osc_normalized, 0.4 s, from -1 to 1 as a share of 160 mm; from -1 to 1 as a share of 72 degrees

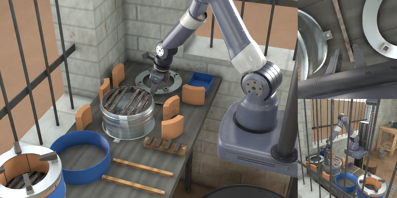R 503 -116 66, 26 0 -97, 0 -100 1, 26. Base. Camera -24 1280 1073, 30 -76 -57, -93 -35 -2

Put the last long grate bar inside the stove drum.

[0.094, -0.001, -0.264, -0.001, 0.000, -0.003, 0.99, 0.000, 0.000, 0.000]
